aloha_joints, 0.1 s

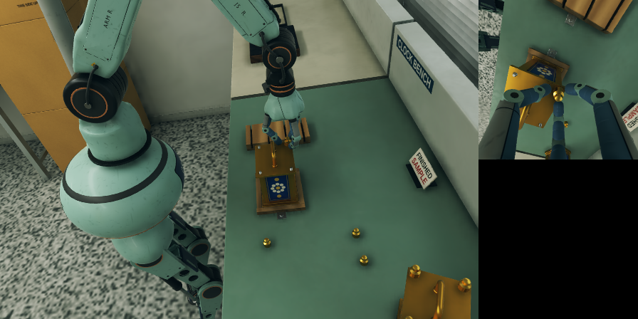R joints 20 26 120 2 31 4, 393 -148 146, -1 0 -100, 90 -44 -1, 27, tips 0 -22 147, 19 10 146, -18 11 147. Torso joints 322. Base. Camera 121 -826 755, 15 73 -66, 93 -34 -17
[0.356, 0.456, 2.088, 0.039, 0.543, 0.065, 0.19, 0.000, -0.022, 0.147, 0.019, 0.010, 0.146, -0.018, 0.011, 0.147, 0.322, 0.000, 0.000, 0.000]

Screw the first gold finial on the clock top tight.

[0.356, 0.460, 2.089, 0.039, 0.537, 0.064, 0.19, 0.000, -0.021, 0.147, 0.019, 0.011, 0.147, -0.018, 0.011, 0.147, 0.322, 0.000, 0.000, 0.000]
